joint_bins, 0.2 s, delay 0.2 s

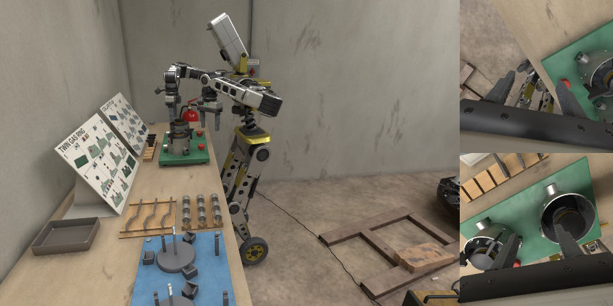R joints 103 12 -94 90 -78 89 -81, 419 11 181, 0 -1 -100, -37 -93 1, 61. L joints 94 84 -74 134 -76 104 -92, 290 310 205, 0 0 -100, 60 -80 0, 71. Torso joints 426. Base. Camera 562 1429 571, -29 -87 -40, -95 31 1

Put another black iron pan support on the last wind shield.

124 122 123 107 126 124 160 142 128 128 128 128 128 128 128 163 128 128 128 128
